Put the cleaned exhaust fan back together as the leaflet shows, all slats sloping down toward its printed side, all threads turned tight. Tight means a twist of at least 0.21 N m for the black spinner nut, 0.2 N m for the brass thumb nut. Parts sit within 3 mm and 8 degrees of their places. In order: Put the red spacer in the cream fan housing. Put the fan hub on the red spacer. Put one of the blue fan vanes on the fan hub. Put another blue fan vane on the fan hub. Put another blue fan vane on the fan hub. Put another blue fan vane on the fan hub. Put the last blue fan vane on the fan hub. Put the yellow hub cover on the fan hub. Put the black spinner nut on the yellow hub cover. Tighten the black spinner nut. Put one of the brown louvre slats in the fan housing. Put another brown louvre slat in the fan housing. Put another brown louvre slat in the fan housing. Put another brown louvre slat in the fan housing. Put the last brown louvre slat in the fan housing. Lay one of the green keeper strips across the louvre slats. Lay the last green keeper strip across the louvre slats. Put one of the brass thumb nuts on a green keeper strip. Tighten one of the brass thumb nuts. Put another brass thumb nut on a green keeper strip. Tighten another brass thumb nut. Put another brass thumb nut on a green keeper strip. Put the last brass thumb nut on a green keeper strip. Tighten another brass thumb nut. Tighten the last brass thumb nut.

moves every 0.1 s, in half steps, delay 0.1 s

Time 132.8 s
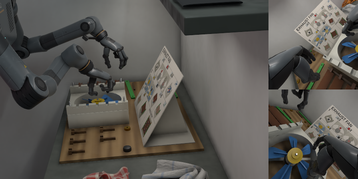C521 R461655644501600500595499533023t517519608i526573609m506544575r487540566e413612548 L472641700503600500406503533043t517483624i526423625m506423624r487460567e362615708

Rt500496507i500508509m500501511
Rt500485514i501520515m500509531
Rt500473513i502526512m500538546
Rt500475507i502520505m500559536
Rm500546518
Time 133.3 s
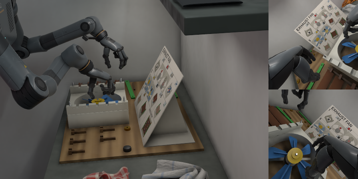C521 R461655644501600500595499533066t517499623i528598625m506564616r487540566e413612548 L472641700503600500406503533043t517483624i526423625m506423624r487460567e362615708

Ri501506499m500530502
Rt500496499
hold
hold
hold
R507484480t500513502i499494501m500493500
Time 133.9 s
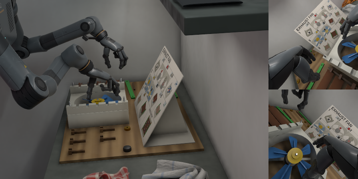C521 R461654644501600500595499533096t517487622i529607623m506606624r487540566e413612549 L472641700503600500406503533043t517483624i526423625m506423624r487460567e362615708

R515466460t500518502i499489501m500488500
R520454439t500517501i499488501m500487500
R525452423t500513500i499487500m500487500
R530464414t500512500i499487500m500487500e496474428
R533482408t500511500i499488500m500488500
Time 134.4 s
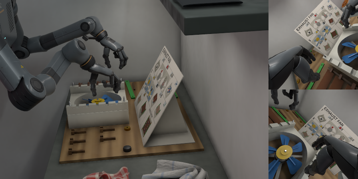C521 R465646632501600500595499533070t517506623i528593625m506592624r487540566e413609538 L472641700503600500406503533043t517483624i526423625m506423624r487460567e362615708

R534506410t500509500i499488500m500488500
R533524411t500505500i500495500m500494500
R528534418499506501500i500495500m500495500
R526538425499518501500t500498500i500499500m500500501
R526542425500542500500t500502500i500497500m500498500r500500499e471506486
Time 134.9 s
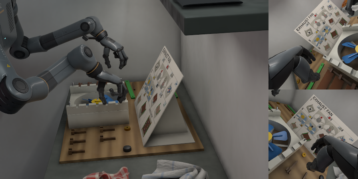C521 R474648608500600500595500531043t517518624i526578625m506577624r487540566e407603520 L472641700503600500406503533043t517483624i526423625m506423624r487460567e362615708

R529544422500564500500t500501500m500498500r500500501
R529546419499574499500t500502500r500500501
R528548418499578499500t500506499i500497499m500496499r500500499
R529548419499578499500t500501500i500499500m500499500r500500499e490528534
R529548422499576499500t500505500i500497500m500498500e500524535
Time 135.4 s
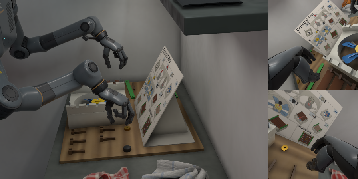C521 R482660586500600500597500475038t517520623i526575624m506574624r487540567e399608522 L472641700503600500406503533043t517483624i526423625m506423624r487460567e362615708

R523544439499558499500t500498501i500500501m500501501r500500501
R513538461499538501500t500498500m500501500
R506522483497518500500i500501500
R502506496499506499500
hold
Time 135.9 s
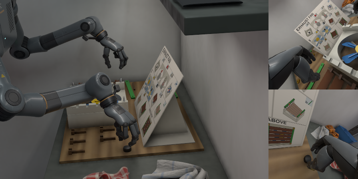C521 R487671572500600500576500435038t517520624i526574625m506574624r487540567e399612529 L472641700503600500406503533043t517483624i526423625m506423624r487460567e362615708

hold
hold
hold
hold
R499514501
R499530501
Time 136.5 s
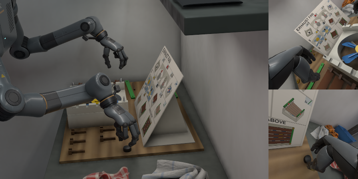C521 R487671572500600499575500434038t517519623i526574625m506575624r487540567e399612529 L472641700503600500406503533043t517483624i526423625m506423624r487460567e362615708

R499534501
R500528500
R500516500
hold
R500500500
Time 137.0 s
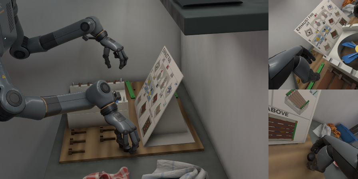C521 R486678572500600499575500434038t517519623i526574625m506575624r487540567e399614531 L472641700503600500406503533043t517483624i526423625m506423624r487460567e362615708

Rt500503500i500497500m500498500
Rt500505500i500495500m500495500
R500500500
Rt500504500i500495500m500495500
Rt500504500i500495500m500495500
Ri500495500m500495500
Rt500499500i500499500m500495500
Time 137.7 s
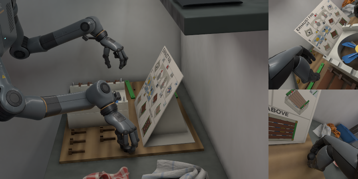C521 R486678572500600499575500434026t517525623i525567625m506568624r487540567e399614531 L472641700503600500406503533043t517483624i526423625m506423624r487460567e362615708

Ri500501500m500495500
Rt501504499i500497499m500500499
Rt501510498i500495499m500499499r500500498
Rt501509499i500496499m500500499r500500497
Rm500498499
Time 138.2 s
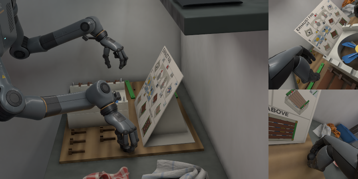C521 R486678572500600499575500434024t517525623i525566625m506565624r487540566e399614531 L472641700503600500406503533043t517483624i526423625m506423624r487460567e362615708

Rt500507499i500496499r500500497
Ri500495499m500497499r500500497
hold
R500496500t501508498r500500497
R499470501500498500500
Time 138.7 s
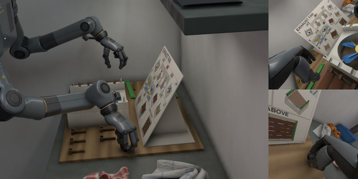C521 R486678572500600499575500434023t516526624i525566625m506565624r487541562e399614531 L472641700503600500406503533043t517483624i526423625m506423624r487460567e362615708

R497442508500494500500r500500497e502488482
R490420528500480500500r500501497e504484475
R479410554501462501500e504482472
R468426581501442501500t501509498i500494499m500496499
R461446600500426500500t501510498r500501499
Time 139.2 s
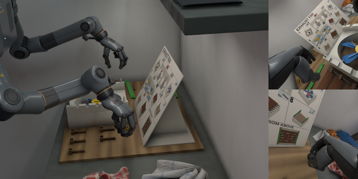C521 R484662579500600500585500447023t516526623i525566625m506565624r487541557e399611526 L472641700503600500406503533043t517483624i526423625m506423624r487460567e362615708

R455462611500418500500
R454466615501416501500e529478490
R455468617501416501500e540476496
R456468615501416501500e546478506
R456468615501416501500e553476517
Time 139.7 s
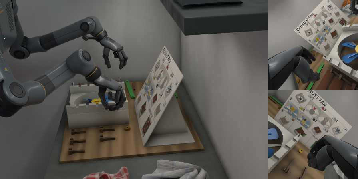C521 R471649611500600499596500527023t516526623i525566625m506565624r486542556e408604524 L472641700503600500406503533043t517483624i526423625m506423624r487460567e362615708

R456470615501416501500e560474527
R455478617503414500500e566472540
R455492617503416503500e568470551
R458524608503422503500e561476564
R466554593501432501500
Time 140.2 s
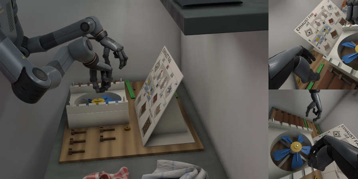C521 R460644640500600499555501584023t516526623i525566625m506565624r486542556e422598532 L472641700503600500406503533043t517483624i526423625m506423624r487460567e362615708

R476562565503452500500
R487552539503472500500
R494532517
hold
R500502500501500501500
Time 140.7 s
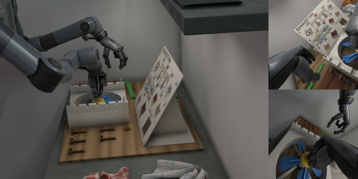C521 R454656655500600500519500598023t516526623i525566625m506565624r486542556e428597545 L472641700503600500406503533043t517483624i526423625m506423624r487460567e362615708

hold
hold
hold
hold
R503504500501500499500
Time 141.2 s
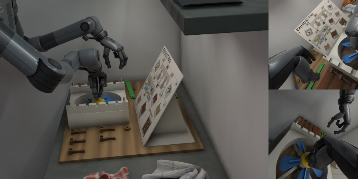C521 R454657655500600500519500598023t516526623i525566625m506565624r486542556e429597545 L472641700503600500406503533043t517483624i526423625m506423624r487460567e362615708

R504510499
R503514500501500499500
R501514501
R500510500
hold
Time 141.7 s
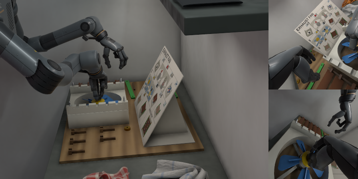C521 R455659656501600501519499598022t516526623i525565625m506565624r486542556e428598545 L472641700503600500406503533043t517483624i526423625m506423624r487460567e362615708

hold
hold
hold
R499490499
R499480499
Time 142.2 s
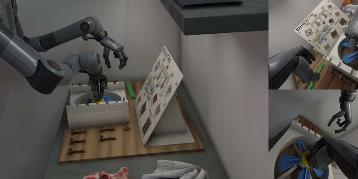C521 R454659655501600501519499598022t516526623i525565625m506565624r486542556e428598545 L472641700503600500406503533043t517483624i526423625m506423624r487460567e362615708

R500482500
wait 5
R500500500
hold
hold
R499508499501500499500
R497516497504500499500
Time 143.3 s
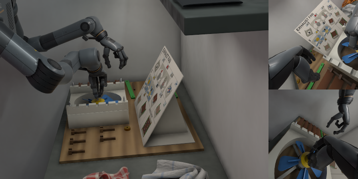C521 R454656655501600501519499598022t516526623i525565625m506565624r486542556e428597545 L472641700503600500406503533043t517483624i526423625m506423624r487460567e362615708

R497520497
R500518497
R500512500
hold
hold
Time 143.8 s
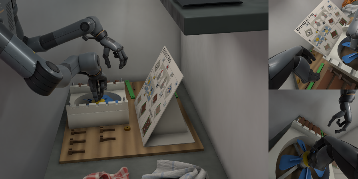C521 R454660655501600503518497598022t517526623i525565625m506565624r486542556e427599544 L472641700503600500406503533043t517483624i526423625m506423624r487460567e362615708

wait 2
Rt500505499i500497499m500498499
R501504499t499500500i500500501m500499500
Rt500499500i500501500m500501500
Rt500498500i500502500m500502500
Rt500498500i500502499m500503500
Rt500497500i500503500m500503500
Rt500492500i501510500m500509500r500499504
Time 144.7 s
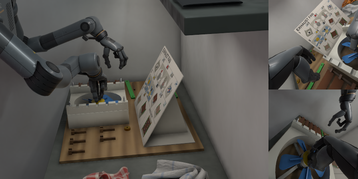C521 R454661655501600503519497598027t516524623i525567625m506567624r486542556e427599544 L472641700503600500406503533043t517483624i526423625m506423624r487460567e362615708

Rt500493500m500509500r500498506
Rr500498507
Rr500499506
Rr500500504
hold
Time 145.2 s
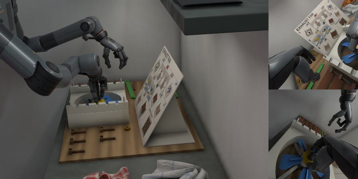C521 R454661655501600503519497598044t516517623i526577625m506577624r487540564e427599544 L472641700503600500406503533043t517483624i526423625m506423624r487460567e362615708

R499500501r500500501
R501504504r500500501
R502506511
R503504519
R504502516
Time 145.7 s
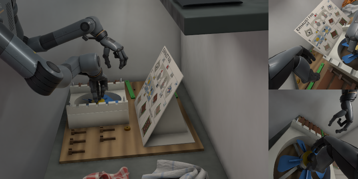C521 R455661657501600503519497598044t516516623i526577625m506577624r487540567e427600546 L472641700503600500406503533043t517483624i526423625m506423624r487460567e362615708

hold
Rt501503500
Rt501505500
hold
Rt501506500
Rt501506500
Rt501507500
R500500503
Rt501507499
Rt501507499
R494500508t501508499
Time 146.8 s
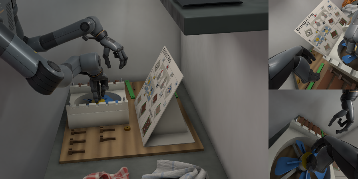C521 R455661658501600503519497598046t517514624i526577625m506577624r487540567e427600548 L472641700503600500406503533043t517483624i526423625m506423624r487460567e362615708

R482498519
R477498529500500500500t501509499
R484498539t501510499
R502498541t501512499
R521498535t499511499
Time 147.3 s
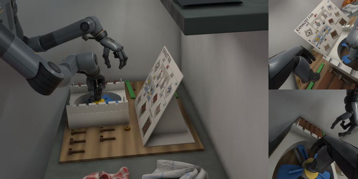C521 R451661664501600503519497598045t519516623i526577625m506577624r487540567e426601552 L472641700503600500406503533043t517483624i526423625m506423624r487460567e362615708

R534498520t497507499
R538500503t497501500
R532500487t498498500
R524500473t499494501
R510500466t499492501 L499498499
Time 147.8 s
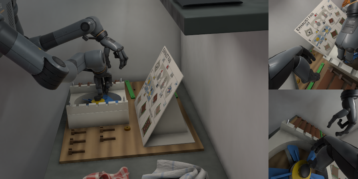C521 R459661666501600503519497598035t517526622i526577625m506577624r487540567e429599557 L472641700503600500405503533043t517483624i526423625m506423624r487460567e362615708

R496500463t500490501
R479502468t501488501
R467502479t503489501 L499498499
R459500497t504493501
R461498514t504498501
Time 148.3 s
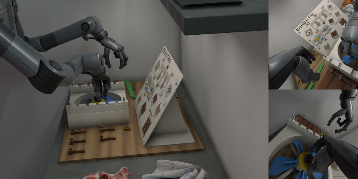C521 R456661658501600503519497598048t515513624i526577625m506577624r487540567e428599549 L472641700503600500406503533043t517483624i526423625m506423624r487460567e362615708

R472500526
R486500535t502504500
R504500534t501505500
R518498532t500508499
R532500520t497510499
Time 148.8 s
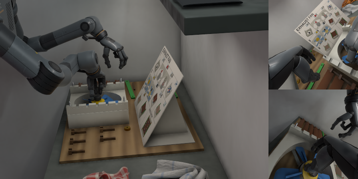C521 R452661666501600503519497598051t521509624i526577625m506577624r487540567e426602554 L472641700503600500406503533043t517483624i526423625m506423624r487460567e362615708

R541500503t495509499
R542502486t493504499e517480498
R533504470t493499500
R516504461t495496500
R496502460500500500500t497493501 L499500496
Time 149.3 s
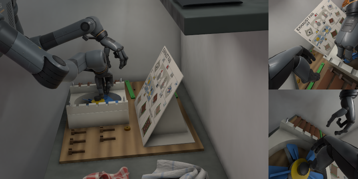C521 R460661665501600502519497598037t515523623i526577625m506577624r487540567e430598556 L472641701503600500405503533043t517483624i526423625m506423624r487460567e362615708

R479500468t500492501 L497498500
R468500480t502493501
R463500495t504495501
R463500512t505498501
R472498526t506502500
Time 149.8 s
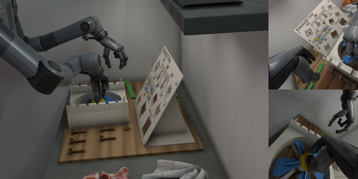C521 R455661659501600502519497598049t512512624i526577625m506577624r487540567e427600549 L472641700503600500406503533043t517483624i526423625m506423624r487460567e362615708

R484498536t506505500
R501500537t504508500
R518498535t502511500
R531498523t499511499
R542500505t496508499
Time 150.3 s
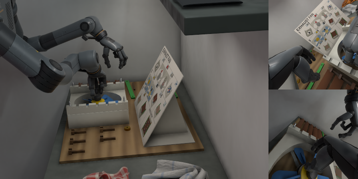C521 R453661667501600502519497598045t522516624i526577625m506577624r487540567e427601555 L472641700503600500405503533043t517483624i526423625m506423624r487460567e362615708

R539502486t495503499
R528502472t495499500
R515502462t496495500 L500500494
R498502459t497492501
R482502465t499490501 L499498499
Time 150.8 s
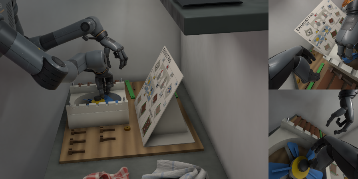C521 R460661662501600502519497598036t514525622i526577625m506577624r487540567e429599552 L472641700503600500406503533043t517483624i526423625m506423624r487460567e362615708

R467502479t502489502
R468500491t504493501
R480500499t505496501
Rt505500500
R499500501t503502500
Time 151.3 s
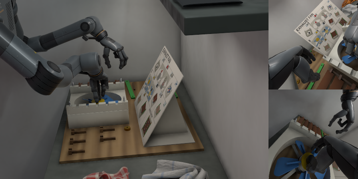C521 R455661659501600502519497598049t516512624i526577625m506577624r487540567e427600548 L472641700503600500406503533043t517483624i526423625m506423624r487460567e362615708

hold
R493498504t502504500 L500500500
R482498513t501505500
R478500526t501506500
R486500535
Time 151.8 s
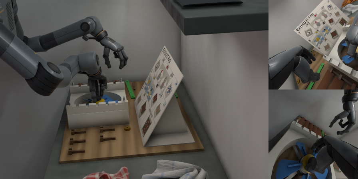C521 R452661660501600502519497598049t518511624i526577625m506577624r487540567e426601549 L472641700503600500406503533043t517483624i526423625m506423624r487460567e362615708

R504500537t500508499
R521498532t499509499
R533500519t497507499
R540502502t496503500
R536500486t496499500
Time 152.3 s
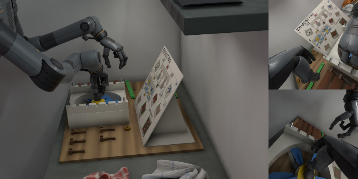C521 R455661668501600502519498598038t519522623i526577625m506577624r487540567e427601557 L472641701503600500405503533043t517483624i526423625m506423624r487460567e362615708

R527500473t497497500
R513502464t498495500
R496502463t499493501
R482504465t500491501e495500464
R469502477t502490501
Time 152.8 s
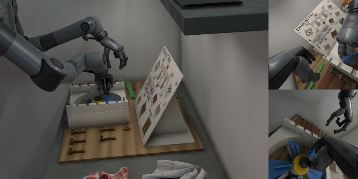C521 R460661661501600503519497598038t513522623i526577625m506577624r487540567e429599552 L472641700503600500406503533043t517483624i526423625m506423624r487460567e362615708

R459502494t504492501
R460500512t506496501
R469498525t506500501
R486500535t504504500
R505500536t502506500
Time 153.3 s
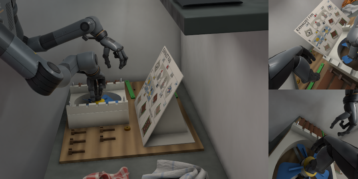C521 R451661662501600503519497598051t518509624i526577625m506577624r487540567e426601550 L472641700503600500406503533043t517483624i526423625m506423624r487460567e362615708

R520500531t500507500
R530500518t498507500
R540500502t496506499
R539502486t494502499
R530502470
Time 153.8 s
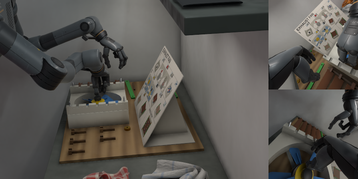C521 R457661668501600503519497598039t520521623i526577625m506577624r487540567e428600557 L472641701503600500405503533043t517483624i526423625m506423624r487460567e362615708

R516502461t495495500
R499502457t497493501
R480504464t499491501
R467504476t502490501
R461502495t504493501
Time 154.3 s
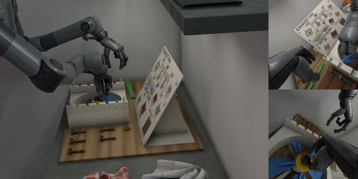C521 R458661659501600502519497598043t512517623i526577625m506577624r487540567e428599551 L472641700503600500406503533043t517483624i526423625m506423624r487460567e362615708

R463498512t506497501
R469498525
R484500533t505504500
R503500536t503507500 L500500503
R518500532t501508499
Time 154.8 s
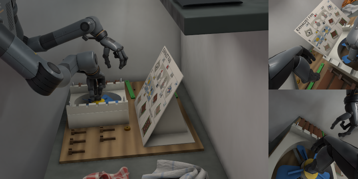C521 R451661664501600502519497598051t519509624i526577625m506577624r487540567e426602552 L472641700503600500406503533043t517483624i526423625m506423624r487460567e362615708

R532500520t499509499
R540500502t496507499 L501502499
R538502485t495503500
R530502470t495500500
R516502461t496496501
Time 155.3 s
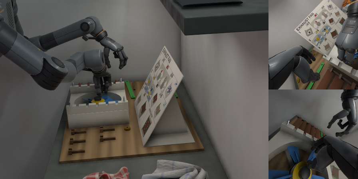C521 R459661666501600502519497598036t518524623i526577625m506577624r487540567e429599556 L472641701503600500405503533043t517483624i526423625m506423624r487460567e362615708

R498502459t497493501 L500498497
R480504464t499491501
R466502477t501491501 L497498500
R466502490t504492501 L497498500
R479500498t506496501
